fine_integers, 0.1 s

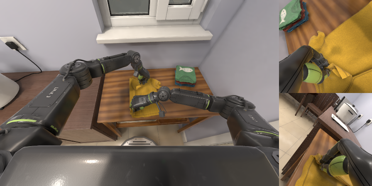R 327 31 26, -2 30 -95, -8 95 30, 0, tips 15 38 125, 21 50 126, 4 49 126, -13 47 121, -27 49 109. L 539 -13 38, -1 27 -96, -8 96 27, 0, tips 16 -43 123, 21 -57 125, 4 -55 124, -12 -51 122, -27 -54 109. Base. Head 0 57. Camera 93 -1 597, 54 0 -84, 0 -100 0
32724,3075,2605,1243,-30976,-4714,0,1465,3822,12504,2099,5036,12566,420,4870,12569,-1252,4730,12116,-2716,4881,10910,53903,-1308,3808,1239,-31066,-4292,0,1577,-4343,12272,2105,-5739,12544,383,-5476,12442,-1246,-5098,12181,-2733,-5357,10926,0,0,0,8,10016

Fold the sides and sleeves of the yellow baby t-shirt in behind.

32724,2771,2607,1241,-30975,-4716,0,1625,5612,11842,2009,3997,12120,468,4463,12317,-1252,4794,12115,-2708,4877,10910,53921,-1615,3634,1223,-31062,-4272,4,1676,-5149,11942,2054,-4998,12307,400,-5269,12352,-1247,-5138,12182,-2726,-5353,10926,-17,-2,1,12,10015
